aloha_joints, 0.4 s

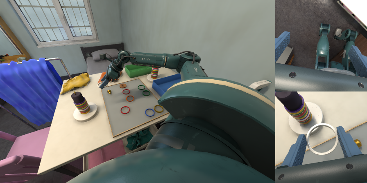R joints 80 71 -80 102 -75 50 -26, 532 -270 170, 46 54 -71, 77 -64 1, 57. L joints -18 136 45 112 136 -89 47, 351 225 343, 0 0 -100, 0 -100 0, 110. Torso joints 353. Base. Head -50 41. Camera 84 -64 489, 49 -58 -65, -76 -65 0
[-0.320, 2.368, 0.791, 1.953, 2.380, -1.550, 0.823, 1.00, 1.396, 1.239, -1.388, 1.772, -1.312, 0.873, -0.458, 0.52, 0.353, 0.000, 0.000, 0.000, -0.868, 0.711]

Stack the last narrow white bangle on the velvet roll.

[-0.324, 2.365, 0.786, 1.965, 2.373, -1.538, 0.827, 1.00, 1.489, 1.016, -1.418, 1.787, -1.501, 0.878, -0.140, 0.46, 0.357, 0.000, 0.000, 0.000, -0.866, 0.711]
